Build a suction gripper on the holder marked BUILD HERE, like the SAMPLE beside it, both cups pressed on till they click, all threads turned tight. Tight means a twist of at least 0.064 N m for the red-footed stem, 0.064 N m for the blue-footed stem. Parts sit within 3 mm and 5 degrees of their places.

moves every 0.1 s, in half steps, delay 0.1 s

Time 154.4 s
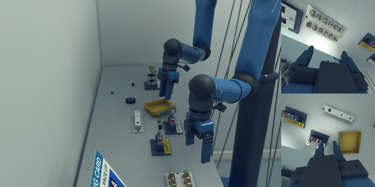C525 R522653566486599491450501586033e574620631 L541651455500600500467500594094e593616512

R463512602502536500500
R463514602502536500500
R461516604502536500500
R461516604502534502500
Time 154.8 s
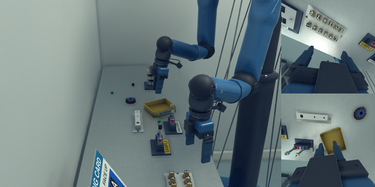C525 R513656588484599496475500597033e581620639 L542651455500600500467500594094e593616512

R461518604502534502500
R461520604502536500500
R463520604502536500500
R463520604502536502500
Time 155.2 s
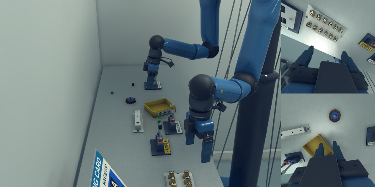C525 R505660611484599500501500600033e587620640 L542651455500600500467500594094e593616512

R463522604502536502500
R461522602500536500500
R461524602500536500500
R461524604502536500500
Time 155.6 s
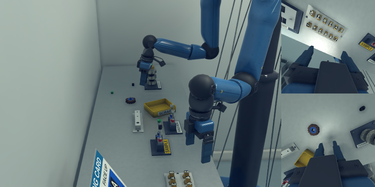C525 R497664633484599504528501596033e586620636 L542651455500600500467500594094e593616512

R461526604502534500500
R461526602502534500500
R463526600502536500500
R466526598502534500500
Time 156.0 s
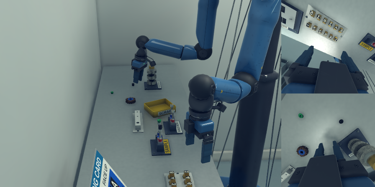C525 R489670655486599508552500586033e577621635 L541651455500600500467500594094e593616512

R469526585502530500500
R473524569502526500500
R480520548502518502500
R488514531502510502500
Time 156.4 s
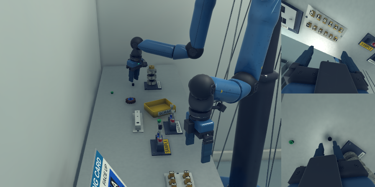C525 R483676672488599511569500573033e566620639 L541651455500600500467500594094e593616512

R496508516502506500500
hold
hold
hold
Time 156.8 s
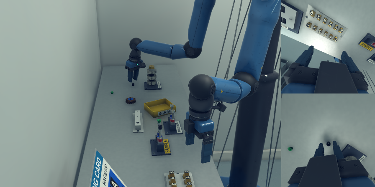C525 R482677675488599512572500570033e564620640 L542651455500600500467500594094e593616512

hold
R498516502
R498532502
R500534500
R500526500
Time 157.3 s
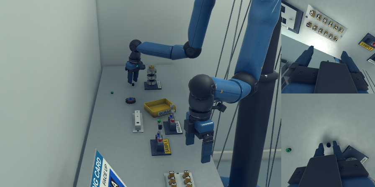C525 R482681675488599512571500570033e564619640 L542651455500600500467500594094e593616512

R500514500
R500504500
R500500500
hold
hold
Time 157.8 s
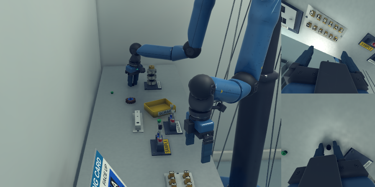C525 R482685675488599513571500570033e564619640 L542651455500600500467500594094e593616512

R500500500500500500468
hold
hold
hold
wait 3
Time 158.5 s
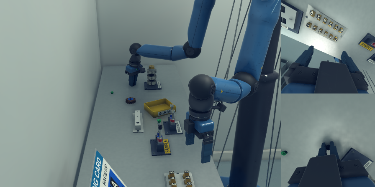C525 R482685675488599513571500570014e563619640 L542651455500600500467500594094e593616512

hold
hold
R502482496498498500500
R506464487498492500500
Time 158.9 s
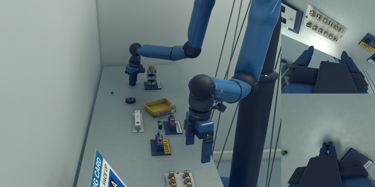C525 R482684675488599512571500570009e563619640 L541651455500600500467500594094e593616512

R515456460500482500500
R525454429500472500500
R534456409500468500500
R536462404500466500500
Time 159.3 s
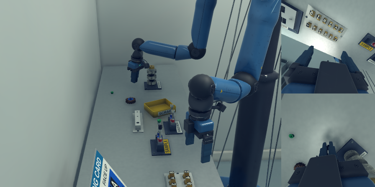C525 R486675664486599510559500580009e569620638 L541651455500600500467500594094e593616512

R537468400498464500500
R537472400498464500500
R537476400498464500500
R537476398498464500500
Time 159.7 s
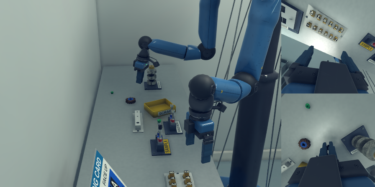C525 R493668645484598507539500592009e581620635 L542651455500600500467500594094e593616512

R537478398498466500500
R537480398500466500500
R537480396500464500500
R537480396498464498500
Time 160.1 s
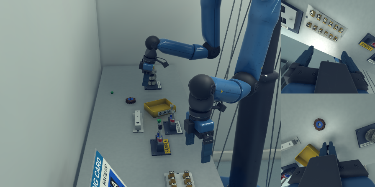C525 R501663623482598503514499599009e588620638 L542651455500600500467500594094e593616512

R537482398498464498500
R537482396498464500500
R537482396498466500500
R537484396498466498500
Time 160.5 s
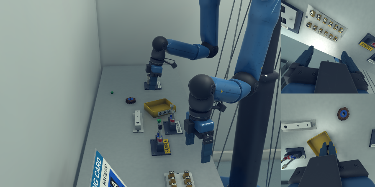C525 R510658598482598498484499599009e586620641 L541651455500600500467500594094e593616512

R539486396498464498500
R539486394498464500500
R537488394498464500500
R537490396500464498500
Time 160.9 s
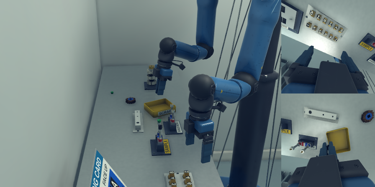C525 R518655575484598493458500591009e579620638 L542651455500600500467500594094e593616512

R539490396500466498500
R539492400498466500500
R533496411498470500500
R527500427498476500500
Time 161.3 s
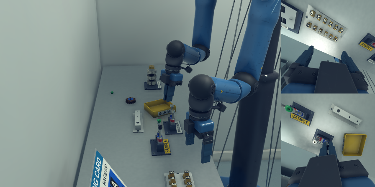C525 R526653554486598489437500577009e572620628 L541651455500600500467500594094e593616512

R519502448498482500500
R512506467500488500500
R506504485
hold
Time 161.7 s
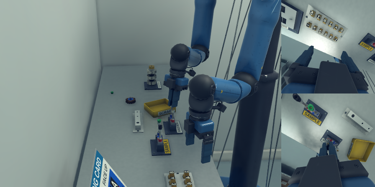C525 R530654544488599488428499569011e570619621 L542651455500600500467500594094e593616512

R500500500
hold
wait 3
R500510500
R498520500
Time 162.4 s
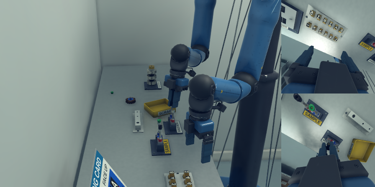C525 R530654543488599488428500569014e569619620 L542651455500600500467500594094e593616512

R498520500
R500516500
R500510500498500500500
hold
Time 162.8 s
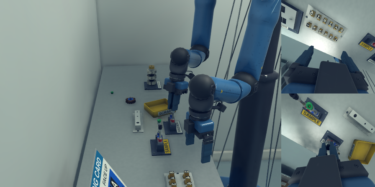C525 R530658543488599488428500569014e570619621 L541651455500600500467500594094e593616512

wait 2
R502508500
R502510500
R502514502
R502518502
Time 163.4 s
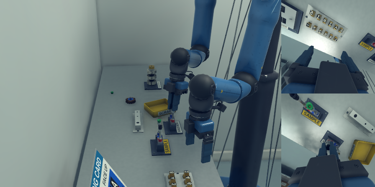C525 R530658543488598487428500569014e570619621 L542651455500600500467500594094e593616512

R502522502
hold
R502524502
hold
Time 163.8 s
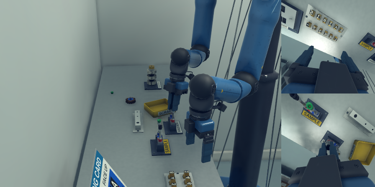C525 R530659543487598486428500569014e570619621 L542651455500600500467500594094e593616512

R502522502
hold
R502520502
R502512502
R502504502
R502498502
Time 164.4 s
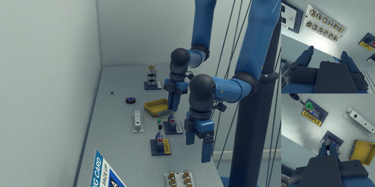C525 R530659543487598486428500569014e570619621 L542651455500600500467500594094e593616512

R502494502
hold
hold
R500496500
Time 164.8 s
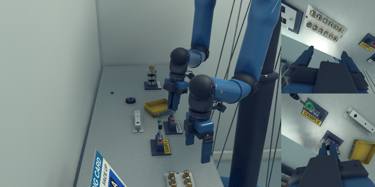C525 R530658543488598487428500569014e570619621 L541651455500600500467500594094e593616512

hold
hold
hold
R500504500
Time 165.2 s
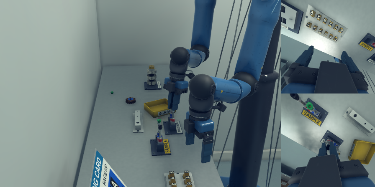C525 R530658543488598487428500569014e570619621 L542651455500600500467500594094e593616512

R502506500
R502504500
hold
hold
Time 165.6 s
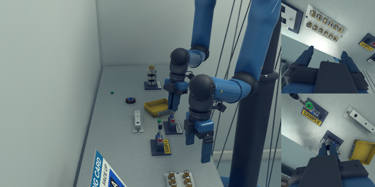C525 R530659543488598487428500569014e570619621 L542651455500600500467500594094e593616512

R500500500500500500514
hold
hold
hold
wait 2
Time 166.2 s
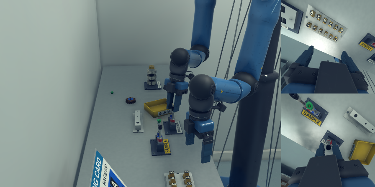C525 R530659543488598487428500569028e570619621 L542651455500600500467500594094e593616512

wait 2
R498484504500500500504
R492468513500502500500
R471474539500510500500
R449492568500518498500
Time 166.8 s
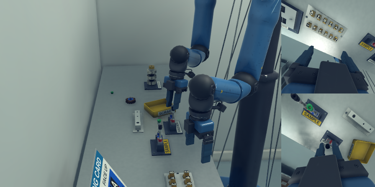C525 R529655544488598487428500570032e570619621 L542651455500600500467500594094e593616512

R437504585500520498500
R434508589502520500500
R433512588502522502500
R435514587500522502500
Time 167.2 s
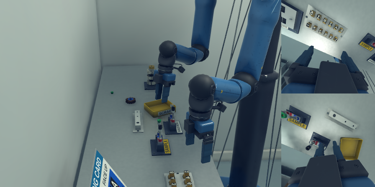C525 R517655561487599489439501579032e571620628 L541651455500600500467500594094e593616512

R435516587500522500500
R435518587502522500500
R433518588502522500500
R433518588502522502500
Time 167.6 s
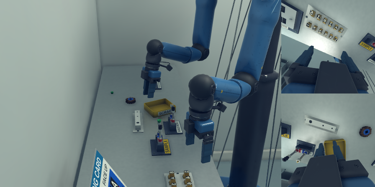C525 R502658580486599491453501588032e572620632 L542651455500600500467500594094e593616512

R433520588502522502500
R434520589502522500500
R435520587500522500500
R433520586500522502500
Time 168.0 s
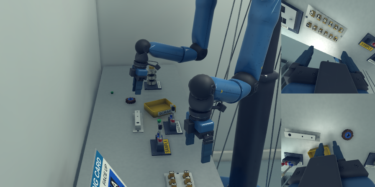C525 R488663600485599494468501595032e570620633 L542651455500600500467500594094e593616512

R433522586502522502500
R433524586502522500500
R433524586502522500500
R435524587502522500500
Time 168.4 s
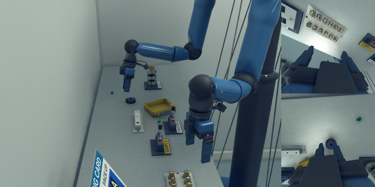C525 R474667619484599496484501599032e562619633 L542651455500600500467500594094e593616512

R435524587502522502500
R437524583502520502500
R445524572502518500500
R454522559500514500500
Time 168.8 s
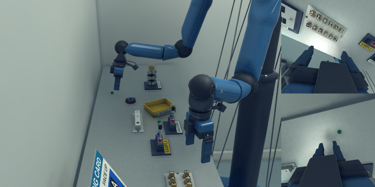C525 R460673637484599500500501600032e550616636 L541651455500600500467500594094e593616512

R469518540500510502500
R481514524502508502500
R491508511
R498502504
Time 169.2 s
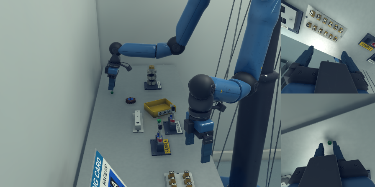C525 R453677647483599501509500600032e542614639 L541651455500600500467500594094e593616512

R500498500500500500500
hold
hold
hold
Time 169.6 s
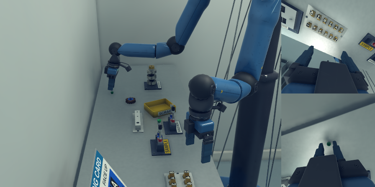C525 R452678647483599501509500600032e541613639 L542651455500600500467500594094e593616512

R500516502
R502530502
R502532500
R500526500
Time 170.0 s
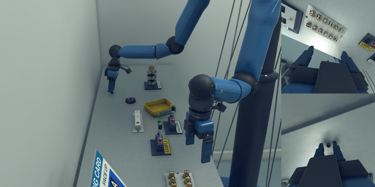C525 R453682648483599501509500600032e541613639 L542651455500600500467500594094e593616512

R500514500
R500504500
hold
hold
hold
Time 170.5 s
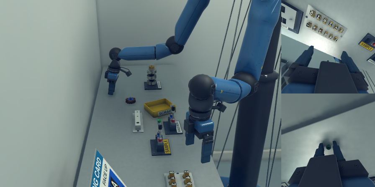C525 R452685648483599501509500600032e541613639 L541651455500600500467500594094e593616512

R500500500500500500468
hold
hold
hold
hold
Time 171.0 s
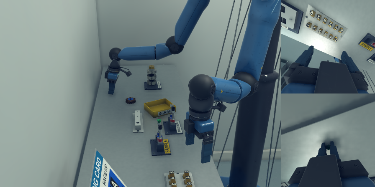C525 R452685648483599501509500600015e541613639 L541651455500600500467500594094e593616512

hold
hold
hold
R504484497500498500500
R509468489500496500500
